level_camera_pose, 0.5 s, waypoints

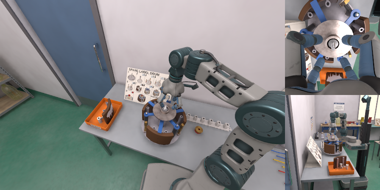R 148 444 386, 0 100 1, -87 0 -50, 66, tips 0 -43 157, 42 0 157, 0 42 157, -42 0 157. Base. Camera 739, 0 71 70, 100 0 0
R537611346500600501413500450066t500500500i500500500m500500500r500500500 B500500500

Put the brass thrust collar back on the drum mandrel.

R559613344500600500408500460070t500499501i503500500m500503500r497500500
